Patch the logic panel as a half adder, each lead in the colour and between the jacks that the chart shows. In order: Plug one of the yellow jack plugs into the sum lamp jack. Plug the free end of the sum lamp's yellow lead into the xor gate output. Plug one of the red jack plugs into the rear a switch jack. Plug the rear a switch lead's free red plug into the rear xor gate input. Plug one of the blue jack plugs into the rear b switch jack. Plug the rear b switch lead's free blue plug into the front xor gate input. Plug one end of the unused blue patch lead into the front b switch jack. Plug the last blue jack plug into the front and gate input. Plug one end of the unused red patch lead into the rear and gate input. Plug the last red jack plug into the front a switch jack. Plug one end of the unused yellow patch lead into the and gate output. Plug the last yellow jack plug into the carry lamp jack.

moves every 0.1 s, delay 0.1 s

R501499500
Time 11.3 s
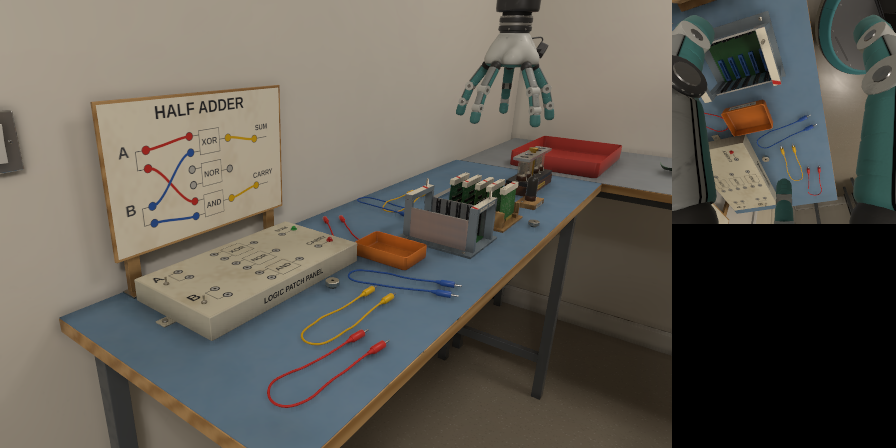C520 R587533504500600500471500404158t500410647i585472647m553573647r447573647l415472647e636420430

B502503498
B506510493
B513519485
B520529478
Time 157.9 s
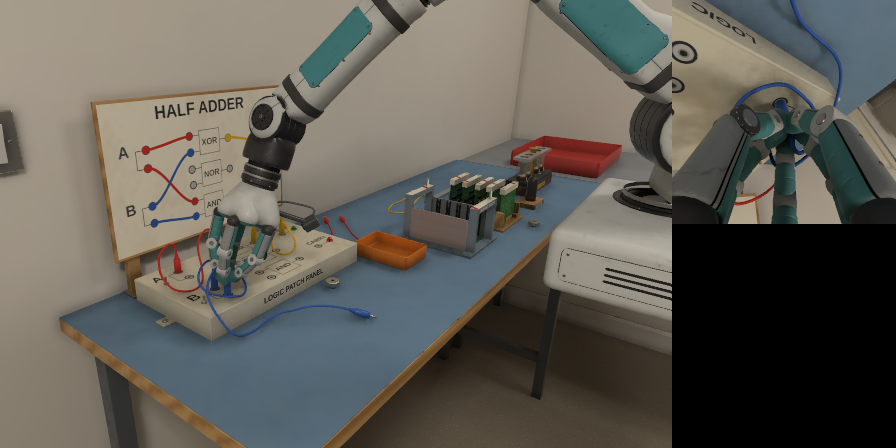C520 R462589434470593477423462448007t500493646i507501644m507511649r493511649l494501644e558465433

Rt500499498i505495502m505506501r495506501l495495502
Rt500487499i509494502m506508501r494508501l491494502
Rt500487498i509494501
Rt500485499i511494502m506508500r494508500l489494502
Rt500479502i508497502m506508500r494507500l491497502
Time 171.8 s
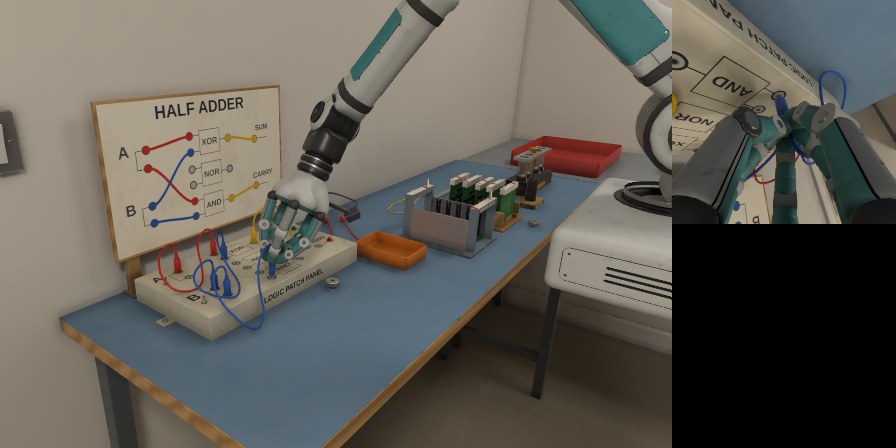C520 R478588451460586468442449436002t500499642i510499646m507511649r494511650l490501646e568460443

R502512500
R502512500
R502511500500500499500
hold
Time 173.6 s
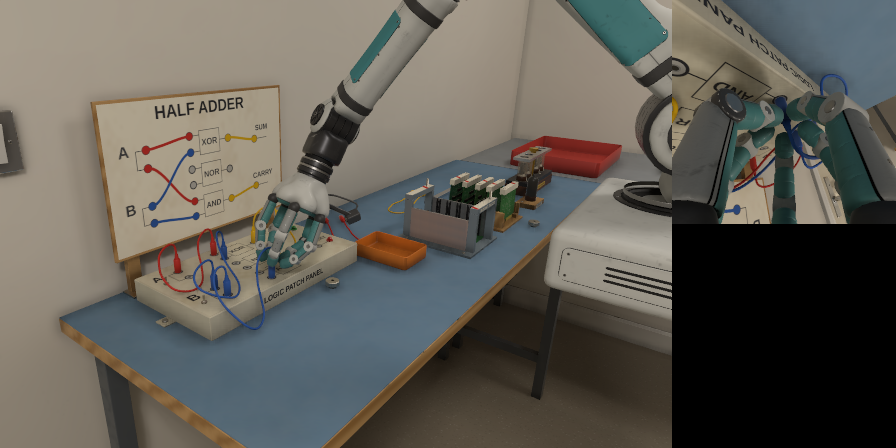C520 R478588451461586468442449436028t500481643i519494646m513519649r487519651l482494646e567460444

Rt500474503m503504498r494508499
Rt500482501i501500500r497504498
Rm501500499r500500497
Rr501498497
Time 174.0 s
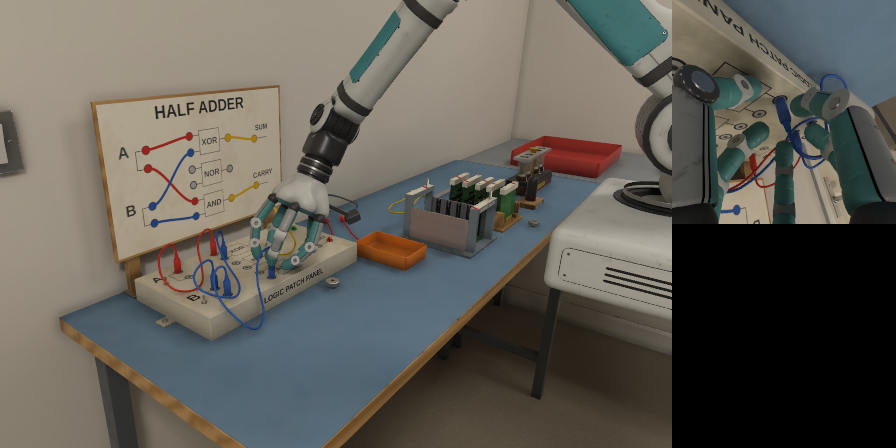C520 R478588451461586468442449436053t500454646i521493647m516523647r483525648l479493647e567460443

hold
Rt500498501
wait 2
R501496500
R501491500
R501481500
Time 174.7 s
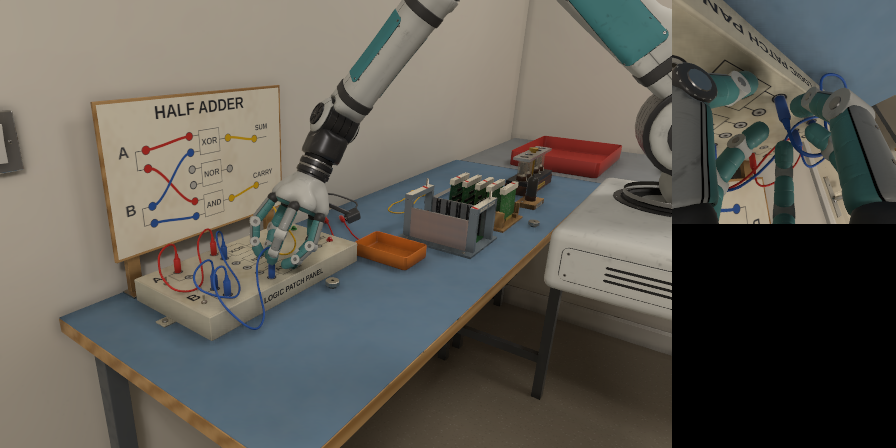C520 R478587451461586468442449436053t500452647i521493647m517523647r483523646l479493647e568459443

R502471501
R503462503500499500500
R504458508501498500500t500501500
R507460519503495499500
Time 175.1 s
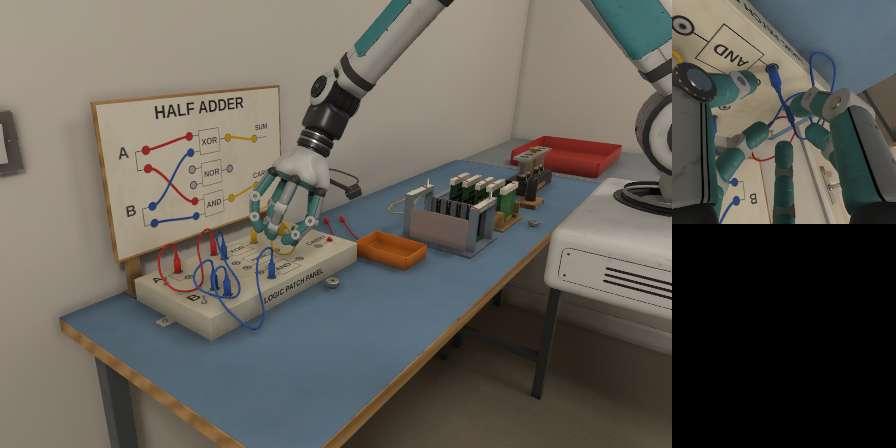C520 R479572452461586468443450435053t500452647i521493647m517523647r483523646l479493647e575453441

R511468531505492498500
R515480544507489498500
R518490553508486498500
R520495559508485497500
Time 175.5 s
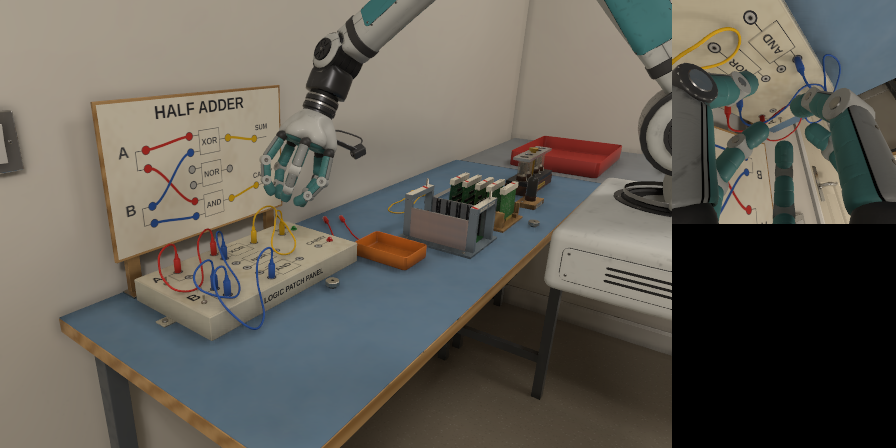C520 R485563470468590471453458423053t500453647i521493647m517523647r483523646l479493647e579452445

R521498562509484496500
R522499562509483496500
R522499561508483496500
R521499562507483496500
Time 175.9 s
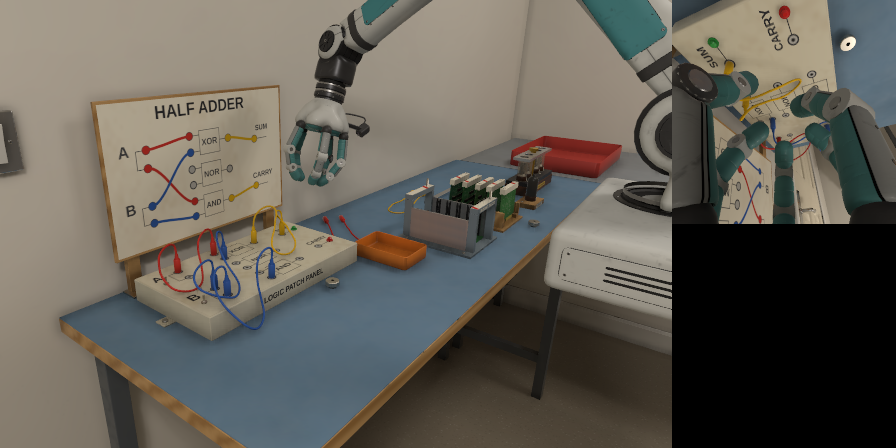C520 R493563496480595475471470409053t500453647i521493647m517523647r483523646l479493647e578458455

R521499562507483496500
R521500562507482496500
R521500561506482495500
R521501559505483495500
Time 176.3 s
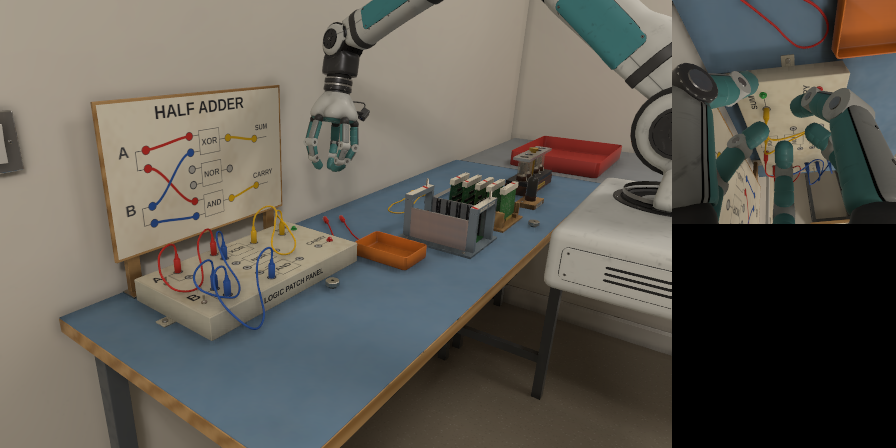C520 R502563523492598480495480402053t500453647i521493647m517523647r483523646l479493647e575468467

R519504555505485496500
R516511545504487496500
R512520534503490497500
R507530520502494498500
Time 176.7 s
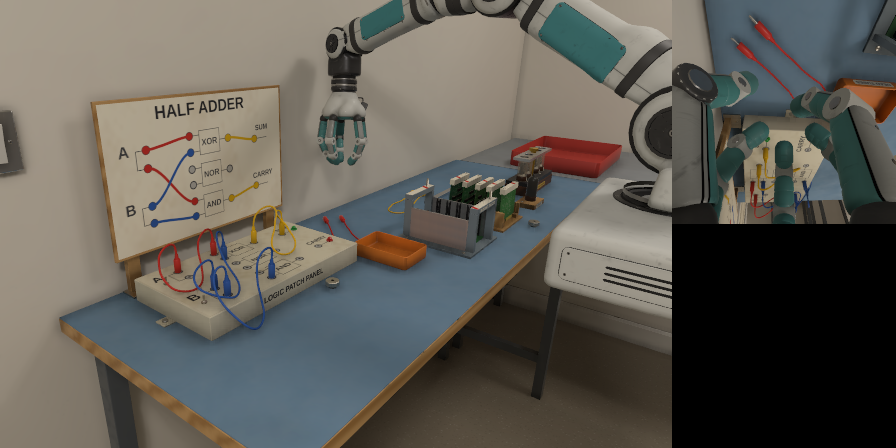C520 R509568543501599484513484402053t500453647i521493647m517523647r483523646l479493647e573481478

R504536510501497499500
R502536503
R501531500
R501522499
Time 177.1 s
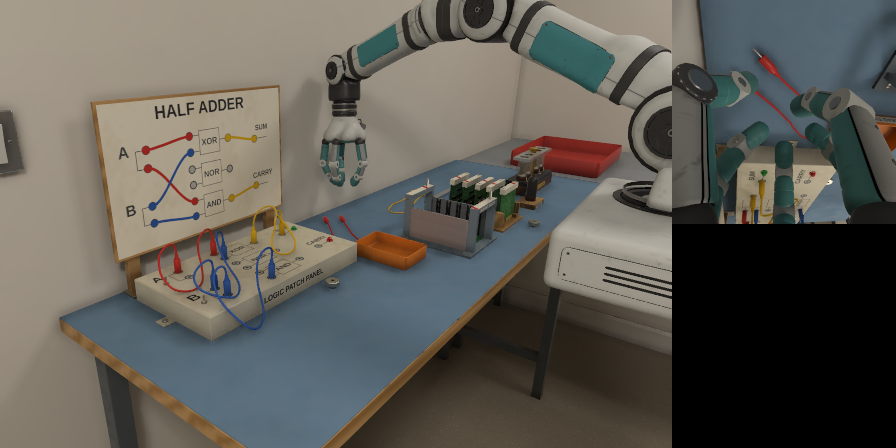C520 R510583546503599485516485402053t500453647i521493647m517523647r483523646l479493647e571488481

R501513499
R501505499
R501501499
hold
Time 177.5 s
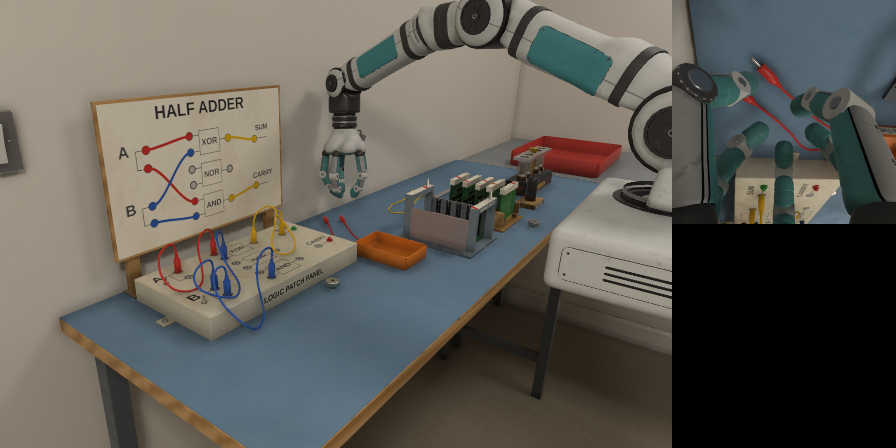C520 R510587546502599485516485402053t500453647i521493647m517523647r483523646l479493647e570490482

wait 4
R500499499
hold
hold
hold
R502506499500499500500
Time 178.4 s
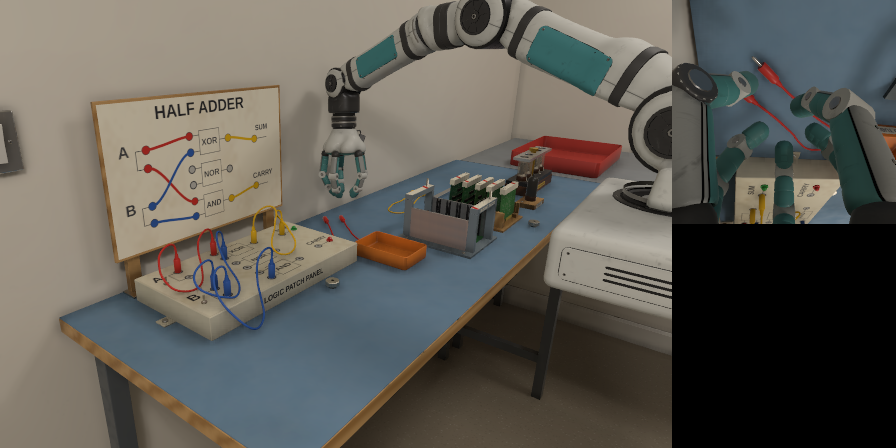C520 R510587546502599485516485402053t500453647i521493647m517523647r483523646l479493647e570490482

R502514499500498500500
R501525498500497500500
R501531498501496500500
R501528498501496500500
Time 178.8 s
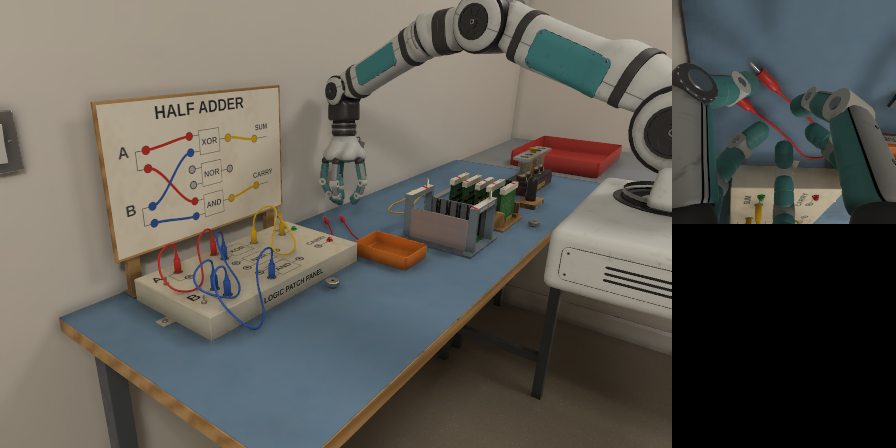C520 R510595546503599485519485403053t500453647i521493647m517523647r483523646l479493647e569494483

R502519498
R502511498
R501506499500500501500
Rt500500499
